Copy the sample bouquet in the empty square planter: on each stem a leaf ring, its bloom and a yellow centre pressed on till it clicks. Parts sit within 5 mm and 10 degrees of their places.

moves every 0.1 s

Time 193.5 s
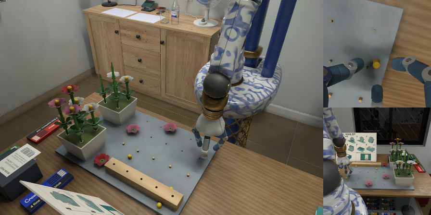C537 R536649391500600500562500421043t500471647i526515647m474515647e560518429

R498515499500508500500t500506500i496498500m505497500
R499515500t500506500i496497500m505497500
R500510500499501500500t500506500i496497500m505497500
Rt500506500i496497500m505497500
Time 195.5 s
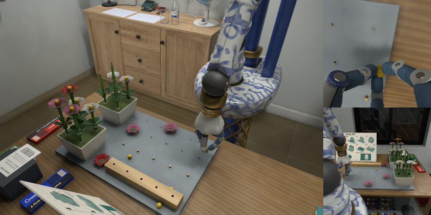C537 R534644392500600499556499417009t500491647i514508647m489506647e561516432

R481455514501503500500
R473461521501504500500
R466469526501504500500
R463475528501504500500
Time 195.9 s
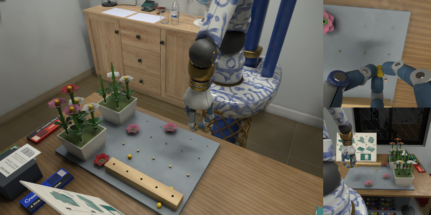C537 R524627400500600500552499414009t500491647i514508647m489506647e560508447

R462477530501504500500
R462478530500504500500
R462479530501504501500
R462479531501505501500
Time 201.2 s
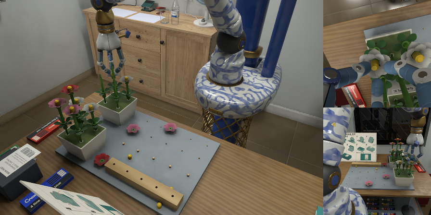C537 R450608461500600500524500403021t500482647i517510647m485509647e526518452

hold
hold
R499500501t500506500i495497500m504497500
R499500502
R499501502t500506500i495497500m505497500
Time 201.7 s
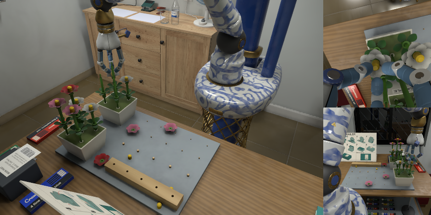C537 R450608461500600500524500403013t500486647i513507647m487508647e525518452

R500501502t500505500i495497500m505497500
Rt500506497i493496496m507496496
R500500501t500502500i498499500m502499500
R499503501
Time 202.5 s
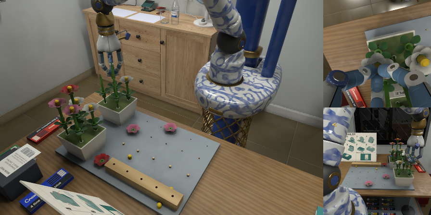C537 R450611462500600500524500403003t500491647i508505647m491505647e524518452

R500511500
hold
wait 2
R500505499i499500500
R500501499
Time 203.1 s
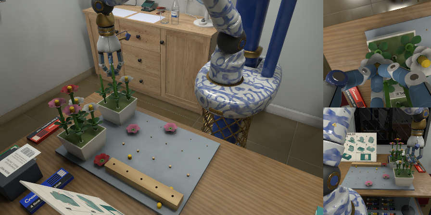C537 R450611462500600500524500403003t500490646i509505646m491505647e524518452

R501499498
R502499496
Ri499499500
hold
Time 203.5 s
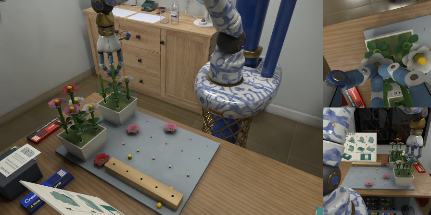C537 R450611461500600500524500403004t500490647i509505647m491505647e525518452

R500499500
Rm502499499
R500499500
R500499500
R500498500
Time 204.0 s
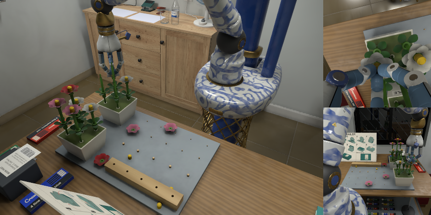C537 R450610461501600500524500403003t500490647i508505647m492505647e525518452

R500497500m500500499
Rm499500500
hold
hold
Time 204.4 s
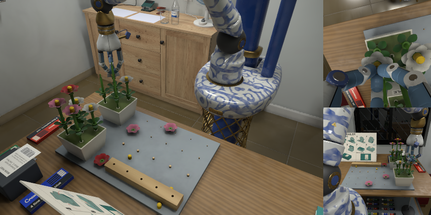C537 R450610461501600500524500403003t500490647i508504647m492504646e525518452

hold
hold
R500489500t500495500i505503500m495503500
R499479499t500492500i508505500m493505500
R497477497
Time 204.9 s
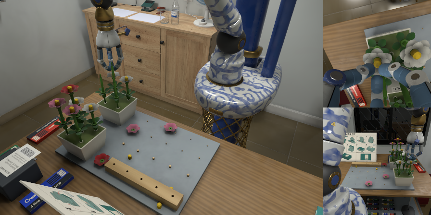C537 R450605461500600500524500403011t500486647i511506647m489506646e527517453

R495480495
R496488496
hold
hold
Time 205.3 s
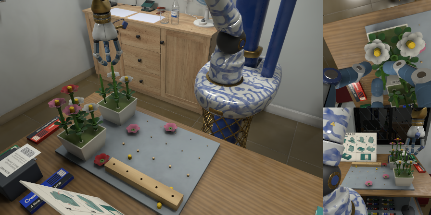C537 R448599459500600500524500403020t500482647i516509647m485509646e527517453

hold
R501488500t500495500i504502500m495502500
R502475499t500489500i509505500m490505500e507496500
R509468495500498500500t500484500i513508500m486508500
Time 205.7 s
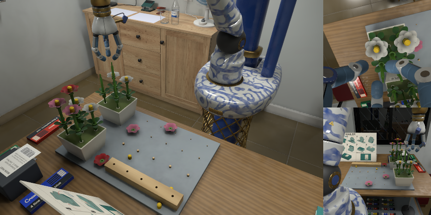C537 R449592459500600500525500403033t500475647i521512647m479512646e528516453

R518470490500495500500t500483500i516509500m484509501
R527486486500492500500t500485500i514508500m487508501
R534504481500489500500m491505500
R537516479500488500500
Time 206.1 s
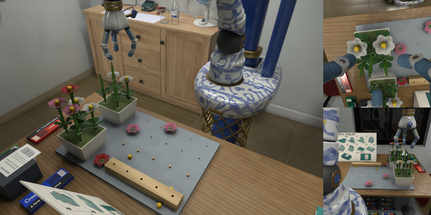C537 R462589452499600500538500407067t500458647i536521647m464521647e540509457

R538522479500488499500
R538525479501489499500
R538525478500489499500
R539525478500488499500
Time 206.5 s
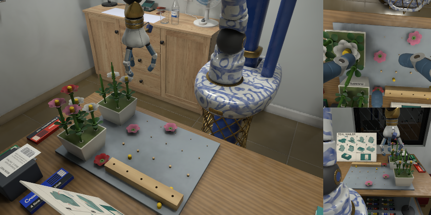C537 R477599443500600500552500414069t500457647i537521647m463521647e550505462

R539525479500488500500
R539525478500488500500
R538525479499488499500
R536529480499489499500
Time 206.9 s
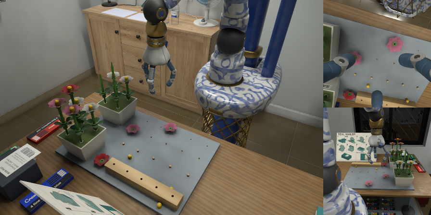C537 R496612432500600500568500427069t500457647i537521647m463521647e555504465

R533534482500490500500
R526539486500492500500
R519544490499495499500
R510548494499497499500e486513464
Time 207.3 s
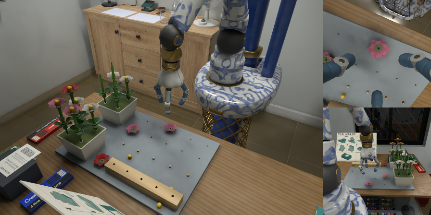C537 R507630427501600500576500435069t500457647i537521647m463521647e553506457

R503548499
R500538501
R499526501
R500513501
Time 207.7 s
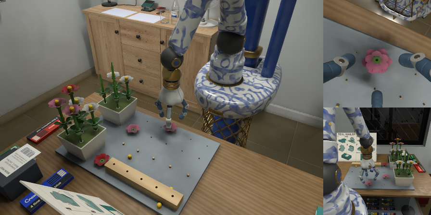C537 R507645427501600501576500435069t500457647i537521647m463521647e545512444

R500504500
hold
hold
R499502500500503500500t500505500i496497500m504498500
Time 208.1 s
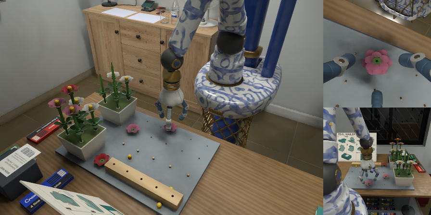C537 R507646427500600500576500434069t500457647i537521647m463521647e544513444

R500505500500506500500t500507498i491495498m508495498
R500509500500508500500t500502500i498499500m502499500
R500513500500509500500t500504499i496498499m504498499
R500515500500506500500t500500501i501501501m499501501
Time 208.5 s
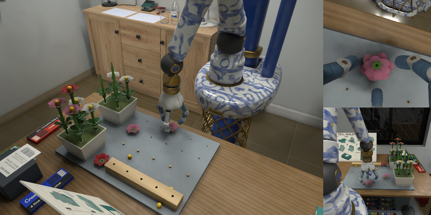C537 R507651427501600500567500426057t500463646i532518646m468518646e542515441

R500514500
R500508500
hold
hold
Rt500503500i497498500m502498500
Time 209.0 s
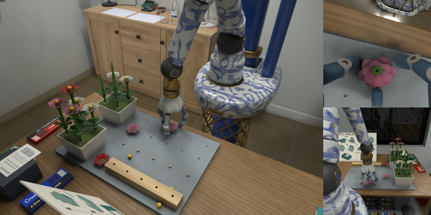C537 R507654427500600500567500426059t500462647i532519647m467519647e539517439

R500500500t500506500i495497500m504497500
Rm504497500
Rt500506500i495497500m505498500
Rt500506500i495497500m505498500
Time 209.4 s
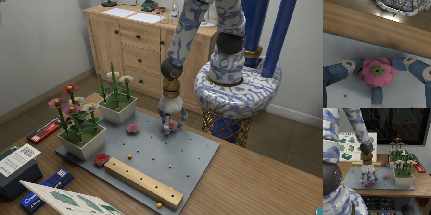C537 R507654427500600500567500426048t500469647i528516647m471516647e539517439

Rt500506500i495497500m505498500
Rt500502499i497498499m503498499
Rt500503498i495497498m504497498
hold
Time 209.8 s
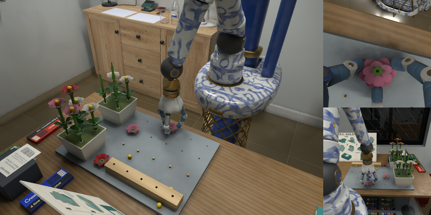C537 R507654427500600500567500426045t500470647i526515647m473516647e539517439

hold
hold
R499487500500501500500
R497472500500502500500t500503499i497498498m503499499
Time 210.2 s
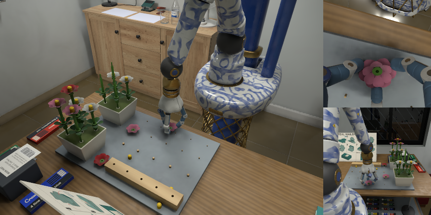C537 R507651427500600500566500425044t500471646i526515647m472515646e541516440

R489462499500505500500i498498499
R479457498500509500500t500502499
R469458497500513500500t500502500e511492510
R462461496501516500500
